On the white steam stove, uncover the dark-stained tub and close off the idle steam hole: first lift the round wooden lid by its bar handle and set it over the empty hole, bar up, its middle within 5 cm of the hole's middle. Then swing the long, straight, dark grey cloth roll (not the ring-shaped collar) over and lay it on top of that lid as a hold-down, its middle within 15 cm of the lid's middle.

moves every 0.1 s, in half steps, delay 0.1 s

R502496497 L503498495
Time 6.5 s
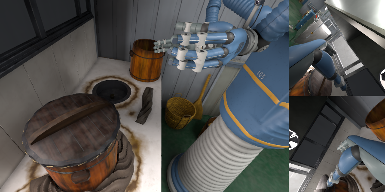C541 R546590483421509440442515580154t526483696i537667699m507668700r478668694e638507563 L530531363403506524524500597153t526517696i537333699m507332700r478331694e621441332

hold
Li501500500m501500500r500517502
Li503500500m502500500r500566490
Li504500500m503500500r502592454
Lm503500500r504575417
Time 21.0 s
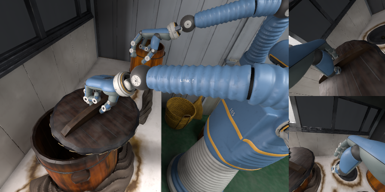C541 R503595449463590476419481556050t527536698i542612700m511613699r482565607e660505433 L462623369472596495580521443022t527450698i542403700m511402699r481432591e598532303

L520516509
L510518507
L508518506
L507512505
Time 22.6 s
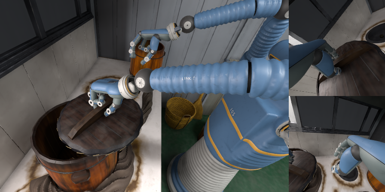C541 R502596445463590476419481556050t527536698i542612700m511613699r482565607e659506430 L465628370473596493581519444032t526455698i542397700m511396700r481432591e599529308

R466510416e452520496 L504442501t500510500r500501509
R466510413e447522499 L508430499r500501509
R464512409e442522503 L512420494i499499499
R459514401e435526506 L525412471t500499500r500501504
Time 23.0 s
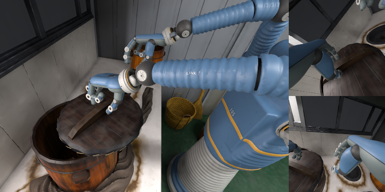C541 R495599431463590477419481556050t527536698i542612700m511613699r482565607e654509428 L466619370473596493581519444057t526467698i542384700m511384700r482435604e601527306

R453516392e425534506 L542410447
R450518382e418540506 L560428417
R450518380e412546504 L573452399t500505500i500495500m500495499r500500501
R450522380e407554504 L578472391t500514500i500487500m500486499
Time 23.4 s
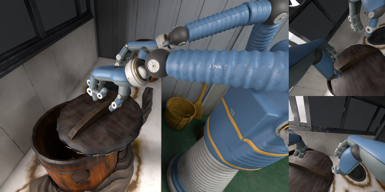C541 R486602411464590477419482556050t527536698i542612700m511613699r482565607e645513428 L472605359472596493581520444056t526466698i541384699m511384700r482435606e610522297

R450526382e403562503 L581480391t500516500i500485500m500484500
R449530384e398572502 L583482392
R451530388e397580501 L581482391
R456530396e400586501 L581482391m500499500
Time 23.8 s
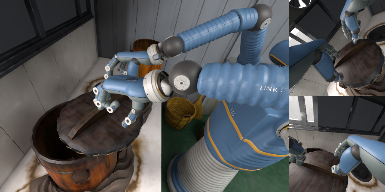C541 R477607390464591478419481556050t527536698i542612700m511613699r482565607e631521429 L485602340471595494580521444088t526482698i541368699m511367700r482435607e624519279

R462528408e407590501 L581482391
R470524428e421582501 L582482389
R479518449e437570500 L581482391
R489508473e457548502 L576482397
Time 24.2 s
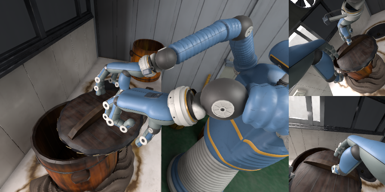C541 R469612374463590478419481556050t527536698i542612700m511613699r482565607e617534429 L498599320471596494580521444090t526483698i541368699m511367700r482435607e640522262

L570484410e548552424
L555488431e527568423
L540492450e505576430
L522496472e489558453
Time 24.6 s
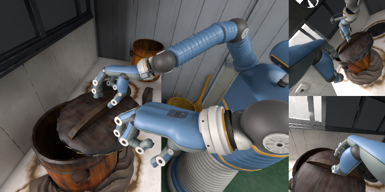C541 R468613372463590477419481556050t527536698i542612700m511613699r482565607e613537429 L509596305471596495580521444090t526483698i541368699m511367700r482435607e652531247

hold
hold
hold
L505496503
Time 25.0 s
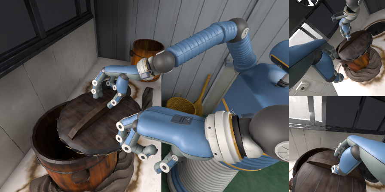C541 R468613372463590477419481556050t527536698i542612700m511613699r482565607e613537430 L511597301473596494581519444090t526483698i541368699m511367700r482435607e653537241

hold
L504496501
R506496502 L506496502
R506496502 L508494503
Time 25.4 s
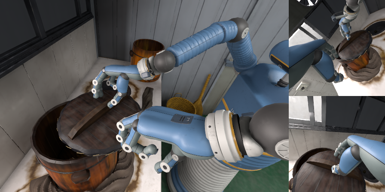C541 R468613372463590477419481556050t527536698i542612700m511613699r482565607e614537430 L511597301473596493581519444090t526483698i541368699m511367700r482435607e653537241

R506494502
hold
hold
hold
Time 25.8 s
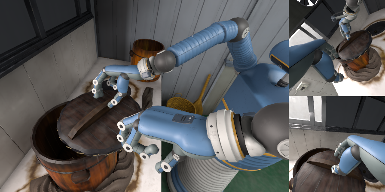C541 R468613371463590477419481556050t527536698i542612700m511613699r482565607e614536429 L511596301473596493581519444090t526483698i541368699m511367700r482435607e653537241

hold
R500510500
R496524499e469542495
R492544497e461552497
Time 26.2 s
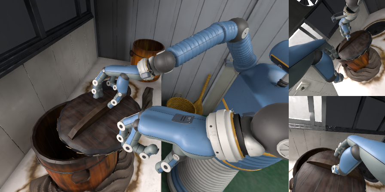C541 R468614371463590477419481556050t527536698i542612700m511613699r482565607e614537429 L511596301473596493581519444090t526483698i541368699m511367700r482435607e653537241

R492554497499502502500e457556499 L502496504
R496556499e460552501
R499546502t500505500i500496500m500496500e461548507
R503536502500500500500i500495500m500495500e466542510
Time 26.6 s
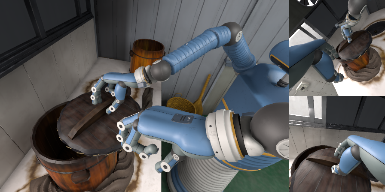C541 R466624370462590477420481556050t527537698i542612700m511612699r482565607e609542430 L511596302473596493581519444090t526483698i541368699m511367700r482435607e653537241

R505526503t500505500i500495500m500495500e469538510
R505516503t500504500i500495500m500495500e475534504 Le483512496
Rt500504500i500495500m500495500
Rt499504500i500495500m500495500
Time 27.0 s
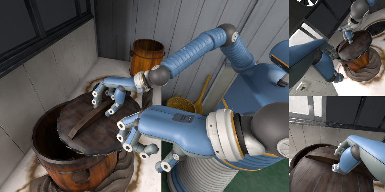C541 R466628371462590477420481556036t527543698i542605700m511605699r482565607e606545432 L511596302473596494581519444090t526483698i541368699m511367700r482435607e653537241

Rt499505500i500495500m500495500
Rt500505500i500495500m500495500
Rt500505500i500499500m500495500
Rt500500499m500499500
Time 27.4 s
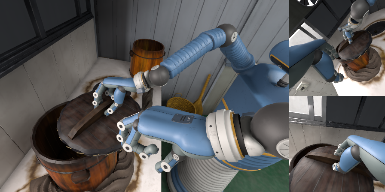C541 R466628371463590477420481556026t526548698i542601700m511599700r482565607e606545433 L511596302473596494581519444090t526483698i541368699m511367700r482435607e653538240

Rt501511497i499493498m500496498r500500498
Rt502523493i498486496m500490495r500500495
Rt503532490i498482495m499486494
Rt503530490r500500495
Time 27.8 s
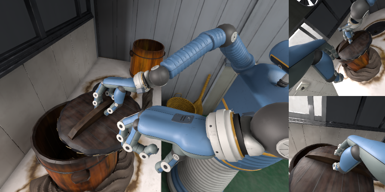C541 R466629371463590477420481556023t527550697i542600700m511598699r482565603e606545433 L511596302473596493581519444090t526483698i541368699m511367700r482435607e653538240

Rt503530490i497483494m499486494r500500495
Rr500500495
R506494502r500501496
R508488503r500501496
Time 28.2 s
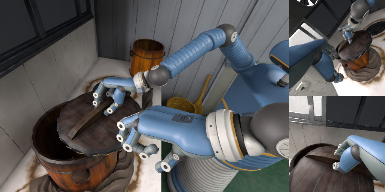C541 R466629370463590477420481556022t526551697i541600700m511598699r482565597e606545433 L511596302473596493581519444090t526483698i541368699m511367700r482435607e653538240

R511478505r500501496e487514508
R514466508r500501496e483512520
R515452510e482510529
R516436516r500502498e483504535
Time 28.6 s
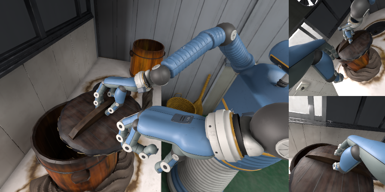C541 R467627370463590477420481556022t526550698i541599699m511598699r482567592e606544434 L511596301473596494581519444090t526483698i541368699m511367700r482435607e653538240

R521420522499500502500e490492532
R520412541499502502500e501478537
R520414563e503472541
R509432592498504499500e501474554
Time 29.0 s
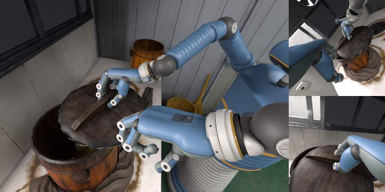C541 R470616374462590478420480557022t525550698i541599699m511598699r482568591e607539441 L511596302473596494581519444090t526483698i541368699m511367700r482435607e653538240

R498454615498506499500e495482563
R488476633498508499500e490490566
R484484638500510500500e489496565
R486490639500510500500e494494554
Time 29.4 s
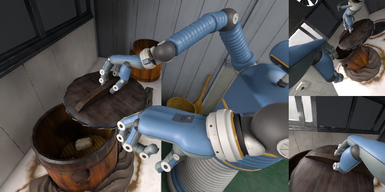C541 R469610394461590478422481560022t525550698i541599699m511598699r482568591e610532453 L511596302473596494581519444090t526483698i541368699m511367700r482435607e653538240

R488488636500510500500
R488486636500510500500
R488486636502512501500
R487488637502512501500e487510554
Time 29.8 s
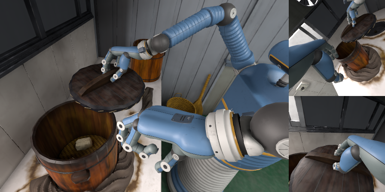C541 R466610417460589480426481564022t525550698i541599699m511598699r482568591e612528464 L511596302473596494581519444090t526483698i541368699m511367700r482435607e653539240

R487490635502512501500e484514557
R486490636500510500500 L503496502
R487492635501510498500
R488490636501510498500
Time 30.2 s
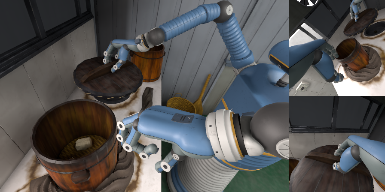C541 R463610444459590483430481569022t525550698i541599699m511598699r482568591e613527479 L511596302473596494581519444090t526483698i541368699m511367700r482435607e653539240

R488488633502512501500e485522553
R487488635502512501500
R487492635500510503500
R487502635502510501500
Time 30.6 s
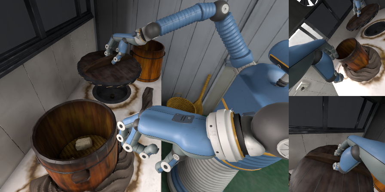C541 R461609464459590486434481573022t525550698i541599699m511598699r482568591e614528487 L511596302473596494581519444090t526483698i541368699m511367700r482435607e653539239

R486512632500510503500e480536550
R487526627502510501500t506531489i498485495r499501499
R487542623502508501500
R489558614500508503500
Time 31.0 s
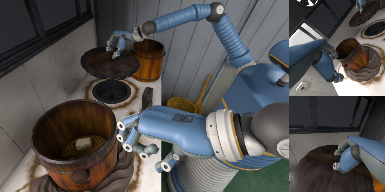C541 R458614487458590488438481576022t526550698i541599699m511598699r481569590e613531497 L511596302473596494581519444090t526483698i541368699m511367700r482435607e653539239

R488570604500506503500e463556533
R490584591500506503500e459562527
R492594582e454566521
R493604573500504503500e454568514
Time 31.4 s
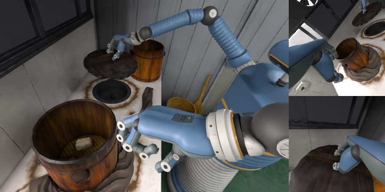C541 R455628505458590489440481578022t526550698i541599699m511598699r481569590e610538504 L511596302473596494581519444090t526483698i541368699m511367700r482435607e653539239

R494608569500504503500e452574510
R494608564e450578509
R494608564502504501500e449584506
R493606566e451588507
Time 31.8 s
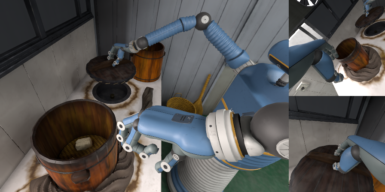C541 R453648517457590489441481579022t526550698i541599699m511598699r481569590e605547508 L511596302473596494581519444090t526483698i541368699m511367700r482435607e653539239

R493606566e451594507
R493608566500504503500e454600510
R494608564
R495610560500504503500
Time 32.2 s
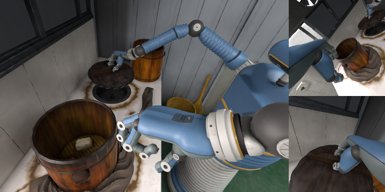C541 R451669529458590490442482580022t526550697i541599699m511598699r481569590e599560511 L511596302473596494581519444090t526483698i541368699m511367700r482435607e654539239

R497612554
R498616545
R499618536
R499616526e472630498
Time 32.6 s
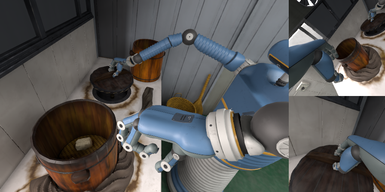C541 R449690538458590490443482580022t526550698i541599699m511598699r481569590e593576513 L511596302473596493581519444090t526483698i541368699m511367700r482435607e654539239

R502610518e478628497
R505596511e483616493
R507580505500504503500
R507560500
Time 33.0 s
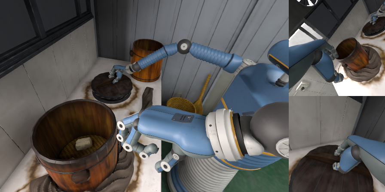C541 R449711542458590491443482580022t526550698i541599699m511598699r481569590e590594514 L511596302473596493581519444090t526483698i541368699m511367700r482435607e654540239

R508544496
R508532496
R506524495
R508520496
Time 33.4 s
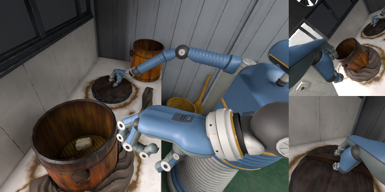C541 R449721542458590491444482581022t526550698i541599699m511598699r481569590e589606511 L511596302473596493581519444090t526483698i541368699m511367700r482435607e654539239

R509518497
R510510500
hold
Rt504530490
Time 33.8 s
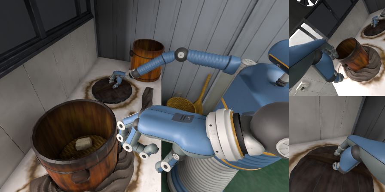C541 R449725542458590491444482581022t527551697i541600700m511598699r481569590e588609510 L511596302473596493581519444090t526483698i541368699m511367700r482435607e654539239

hold
hold
R508496499t502515496i499492498m500493497
R508494499t500500499i500499500m500499500
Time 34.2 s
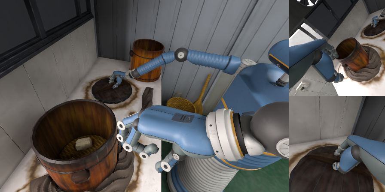C541 R449725542458590491444482581022t527551697i541600700m511598699r481569590e588609510 L511596302473596493581519444090t526483698i541368699m511367700r482435607e654539239

Rt500499500i500501500m500501500
R508492499t500498500i500503500m500503500
Rt500498500i500504500m500504500
R510494500t500493500i500508500m500509500r500498504
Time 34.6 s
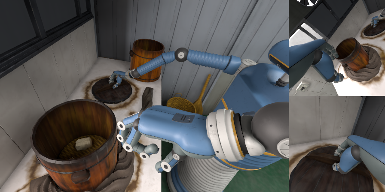C541 R448724542457590491444481581029t526547698i541603700m511601700r481569590e588609510 L511596302473596493581519444090t526483698i541368699m511367700r482435607e653539239

R510482500t500486500i500513500m500514500r500498508
R509466501r501498508
R510438500500498500500r501499509
R518420498500496500500m500502500r500498508
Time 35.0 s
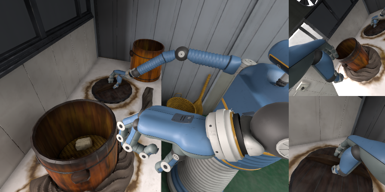C541 R448720542457590492445481581055t526535698i541616700m511615700r481567598e588607510 L511596302473596493581519444090t526483698i541368699m511367700r482435607e653539239

R541412490501490498500r500498506
R569420482502482497500t500497501i500503500m500504500r500499503e534396553
R599446474503474492500t500489501i500511500m500512500r500500502e550406579
R617474469501468491500t500481500i500519499m500519500e560430593
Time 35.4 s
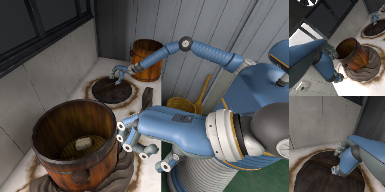C541 R454706539457590491439479577061t526532698i542618700m511618700r481565606e592590516 L511596301473596494581519444090t526483698i541368699m511367700r482435607e653539239

R626496466501464488500t500476500i500523500m500523500e571458605
R627504462501462488500t500479500i500520500m500520500e578478608 L502496504
R625504460500462490500e586496611
R623502459500462490500e585500598
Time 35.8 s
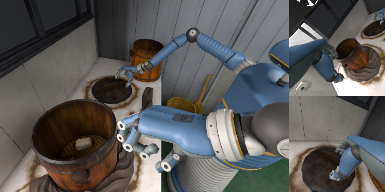C541 R475704532463592486425479562115t526505698i542646700m511646700r481565607e606579536 L511596302473596494581519444090t526483698i541368699m511367700r482435607e653539239

R623500459500462490500e587508592
R623500459500462490500e589520589
R623502459501464491500e593526584
R622504461501464491500e589530575
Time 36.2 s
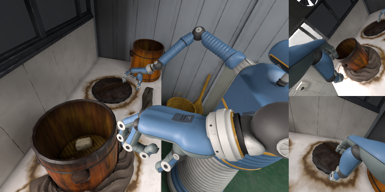C541 R496704524470594482412481544120t526502698i542648700m511648700r481565607e624580555 L511596302473596494581519444090t526483698i541368699m511367700r482435607e653539239

R622508458501464491500e585532564 L503498500
R622514458501466491500e578524552
R620520457501468491500e570528544
R617526457501472491500e564530537
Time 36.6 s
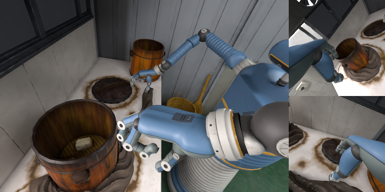C541 R517705517478595479405483526120t526502698i542648700m511648700r481565607e641585568 L511596302473596494581519444090t526483698i541368699m511367700r482435607e653539239

R608530461500476493500e554532531
R596532467500480493500e546534525
R579530474499484494500
R557522481499488494500
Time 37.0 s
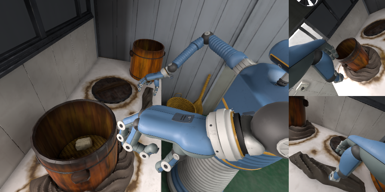C541 R534710511483596479402486512120t526502698i542648700m511648700r481565607e654592575 L511596302473596494581519444090t526483698i541368699m511367700r482435607e652539239

R535514488
hold
hold
hold
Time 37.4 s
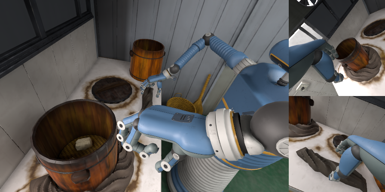C541 R540713508486596478401487509120t526502698i542648700m511648700r481565607e658595576 L511596302473596493581519444090t526483698i541368699m511367700r482435607e652539240

L504496501
hold
hold
hold
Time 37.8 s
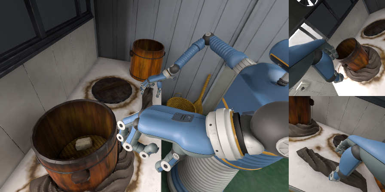C541 R540713508486596477401488508120t526502698i542648700m511648700r481565607e658594576 L511596302473596493581519444090t526483698i541368699m511367700r482435607e652538240

R500498497
hold
hold
hold
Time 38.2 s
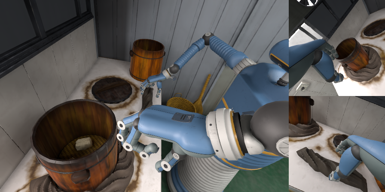C541 R540713508486596477401488508120t526502698i542648700m511648700r481565607e658594576 L511596302473596493581519444090t526483698i541368699m511367700r482435607e652538240

R501512491
R500530486499502502500
R499558480
R497576481
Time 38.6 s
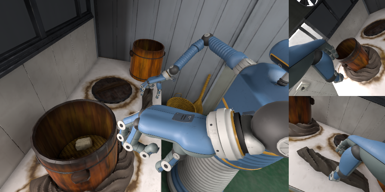C541 R539716506486596477401488509120t526502698i542648700m511648700r481565607e656596576 L511596302473596493581519444090t526483698i541368699m511367700r482435607e652538240

R499578487e468566490 Le488498506
R500568493t500502500i500498500m500497500e486574495 Le490498508
R503550500t500510500i500490500m500489500e501572498
R503538502499502502500t500510500i500490500m500488500e509562501
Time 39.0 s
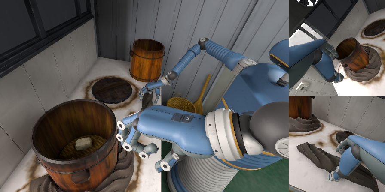C541 R539730504487596477401488509117t526503698i542646700m511646700r481565607e651605574 L511596302473596493581519444090t526483698i541368699m511367700r482435607e653538240

R503522502t500510500i500490500m500488500e507544500
Rt500509500i500489500m500488500e501524498
Rt500509500i500489500m500488500
Rt500509500i500489500m500501500
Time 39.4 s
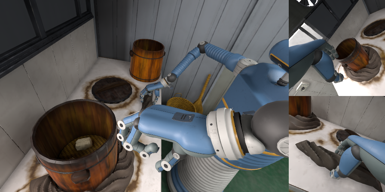C541 R539734504486596477401488510088t526516698i542631700m511631700r481565607e653613575 L511596302473596493581519444090t526483698i541368699m511367700r482435607e653538240

R504498501t500497500i500488500
Rt500498499i500499499m500498499
Rt501509499i500496499m500491499r500500498
Rt502525498i499491499m500486498r500500495
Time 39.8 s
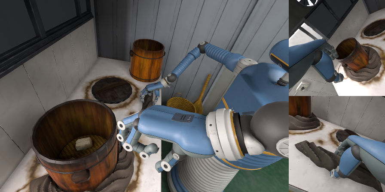C541 R539734504486596477401488510085t526516698i542624700m511630700r481565606e654614575 L511596302473596493581519444090t526483698i541368699m511367700r482435607e653538240

Rt502534496i499485498m500484497
Rr500500495
Rt502534495i498483497m499481496r500500495
Rr500501495
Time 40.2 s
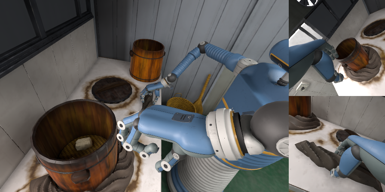C541 R539734504486596477401488510081t527519698i542623700m511628700r481565600e654614575 L511596302473596493581519444090t526483698i541368699m511367700r482435607e653538240

Rr500501496
R502496501r500501496
R503486500r500501496
R503472500
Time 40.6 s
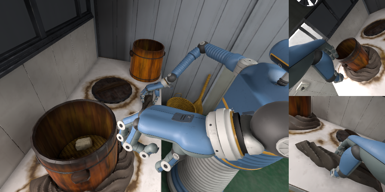C541 R539734504486596477401488510080t527519698i541623700m511628700r481566594e654614575 L511596302473596493581519444090t526483698i541368699m511367700r482435607e653538240

R501452498r500502497
R500432500
R494410501500502500500
R487394501500504500500
